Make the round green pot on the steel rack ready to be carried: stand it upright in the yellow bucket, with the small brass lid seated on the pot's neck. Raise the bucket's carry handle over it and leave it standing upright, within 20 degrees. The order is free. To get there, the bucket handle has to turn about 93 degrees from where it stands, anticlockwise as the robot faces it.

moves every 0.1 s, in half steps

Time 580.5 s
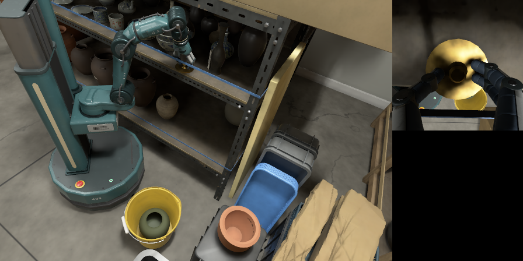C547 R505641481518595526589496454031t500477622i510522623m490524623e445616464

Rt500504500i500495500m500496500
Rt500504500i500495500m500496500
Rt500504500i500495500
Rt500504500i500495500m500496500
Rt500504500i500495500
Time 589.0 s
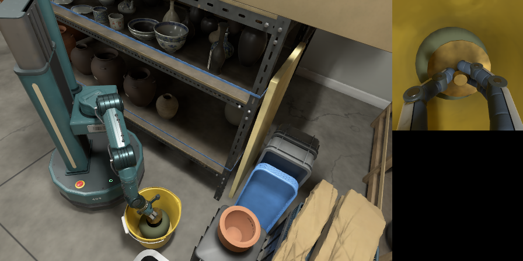C547 R480805378538592509560483422006t500490621i510506623m490515622e450698390

hold
R501504502498500505500
R502512499496500514500
R502514499495500516500
R502512499495502516500
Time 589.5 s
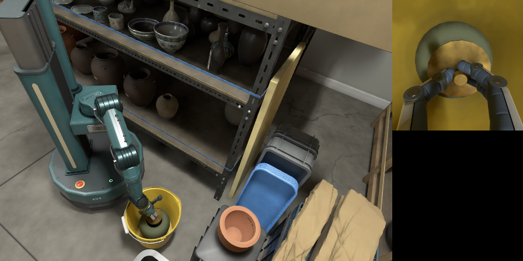C547 R480808378529595507561487422006t500490621i510506623m490515622e453699391

R502512499495502516500
R504514498495500516500
R504514500497500515500
R504512498497502515500
R502514499497502511500
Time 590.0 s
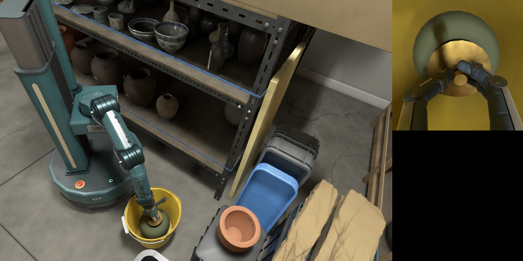C547 R480812378516599504562493422006t500490621i510506623m490515622e456704395

R502514499497502506500
R499514498497502504500
R499512498
hold
R500500500
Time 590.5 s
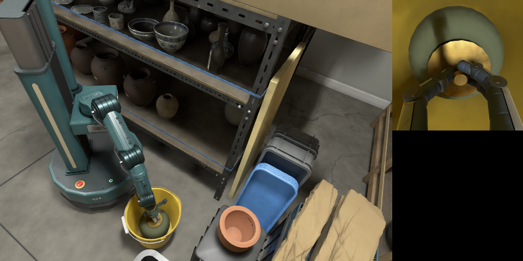C547 R480815377513599502561494421006t500490621i510506623m490515622e455709399

hold
hold
R501502502t500508497i500498499m500489496
R499504503t500503499i500499500m500496499
Rt500499500i500501500m500501500
R500496500t500498500i500502500m500502500
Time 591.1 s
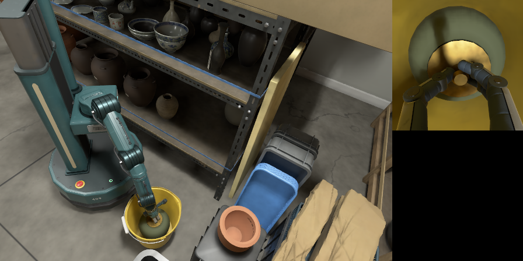C547 R480816378513599502561494421008t500489621i510507623m490516623e455710399

R500494500t500496500i500503500m500503500
R500494500t500496500i500504500m500504500
R500492500t500486500i500519499m500513500
R500490500t500478500i500524500m500522500
R500482500t500478500i500524500
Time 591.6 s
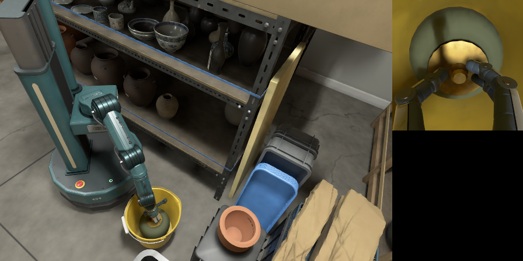C547 R481815377513599502561494421025t500480622i510517623m490524623e456708398

R498470501t500486500m500511500
R499456498500498500500m500502500
R497444499500494500500
R493434499497482495500
R488428495495470491500e490422465
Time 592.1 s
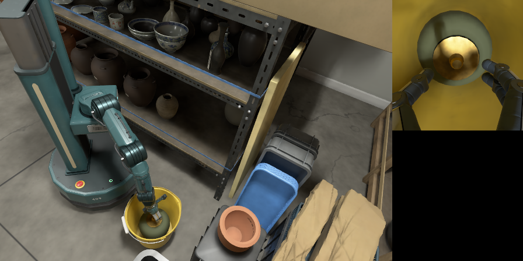C547 R480802377514599502566492425059t500463622i510536623m490537623e460692391

R482426492494462489500e475422466
R477428492493456488500e461432473
R475434491493454488500
R467440488493452488500
R459454483492452486500
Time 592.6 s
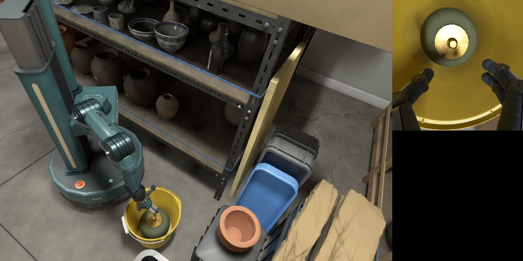C547 R474783374524597503588479458059t500463622i510536623m490537623e449673385

R452470478492454486500
R444484471493454488500e440494464
R437494468493452488500e444502455
R435502467493452488500e441510457
R434504465493454488500e437512463
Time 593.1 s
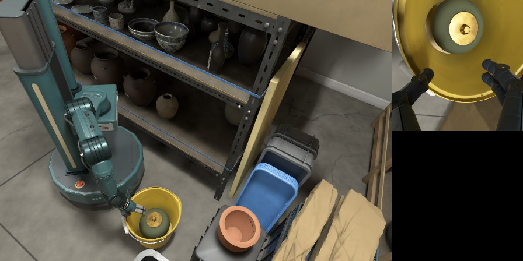C547 R458779366533594510594466501059t500463622i510536623m490537623e431671376

R436500466492456486500e437512468
R440500469493458488500e441516475
R449500473494464492500e455512483
R460502481494472494500e468512488
R479500491497484495500
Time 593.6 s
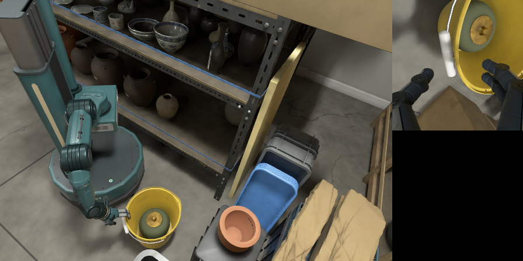C547 R444780358538591517584459534059t500463622i510536623m490537623e417675370

hold
hold
hold
R500500500
R500502500
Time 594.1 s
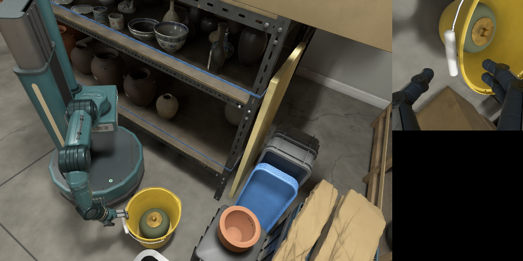C547 R443780358539590518582457538059t500463622i510536623m490537623e416675369

R509520504502500499500
R518542508502500495500
R525554512502500492500
R525554512503498494500
R519544510502498495500
